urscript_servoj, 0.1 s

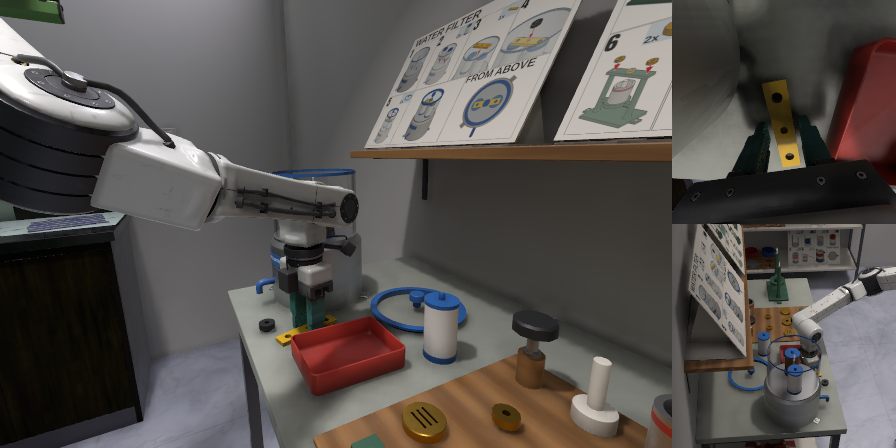R joints 68 58 -101 81 -121 76 12, 763 -135 14, 0 0 -100, 13 -99 0, 39. Torso joints 519. Camera 522 -630 321, 52 83 -22, 84 -53 -3
servoj([1.1910, 1.0050, -1.7595, 1.4174, -2.1162, 1.3324, 0.2150])
rq_move(149)
set_torso([0.519])

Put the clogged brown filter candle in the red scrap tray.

servoj([1.1922, 1.0089, -1.7581, 1.4239, -2.1135, 1.3370, 0.2178])
